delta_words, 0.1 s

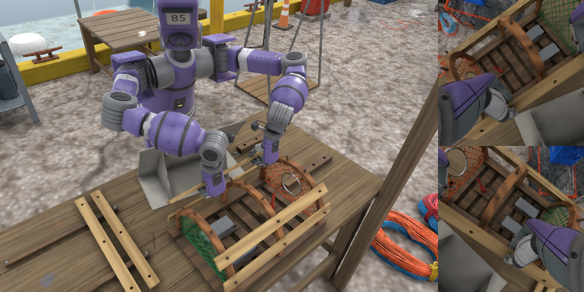R -25 761 716, -43 71 56, 46 70 -55, 3, tips 15 35 125, 22 52 126, 4 53 125, -13 52 122. L 139 761 848, -48 70 52, -40 -71 58, 3, tips 15 -37 124, 20 -55 125, 4 -55 125, -13 -54 122. Base. Camera 962, 1 64 77, 100 -2 0

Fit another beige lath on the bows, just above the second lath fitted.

R right 2 down 9 near 2 tipaway 0 close 3t502522491i498488495m500498499r501494497 L right 3 down 8 near 3 tipaway 1 close 3t501482493i500509497m500503499r501505498 B500500500
